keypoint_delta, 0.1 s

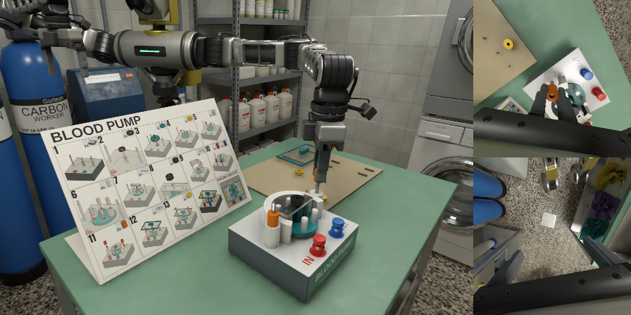R -505 126 918, 0 100 0, 96 0 -29, 110. L 179 279 561, 0 100 0, -7 0 -100, 19. Base. Camera 440, 0 40 92, 100 -1 0

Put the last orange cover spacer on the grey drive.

L500505500501500519499500481
